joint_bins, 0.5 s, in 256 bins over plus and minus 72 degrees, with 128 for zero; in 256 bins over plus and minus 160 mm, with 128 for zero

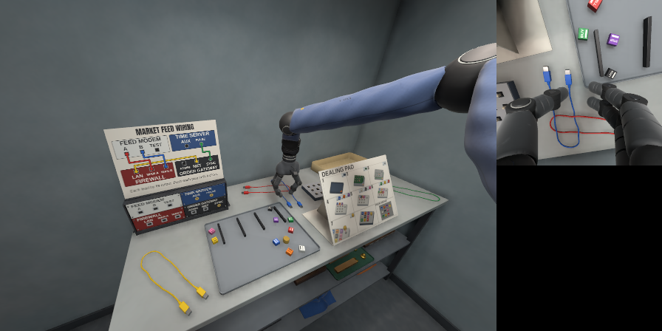R joints 119 20 -126 91 -64 26 55, 843 -95 91, 0 0 -100, -24 97 0, 34, tips 0 -31 177, 15 25 178, -15 26 178. Torso joints 549. Base. Camera 148 7 594, 88 11 -46, 12 -99 0

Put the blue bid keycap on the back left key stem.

137 130 127 159 137 122 87 38 128 130 127 128 126 127 128 126 127 128 128 128 128
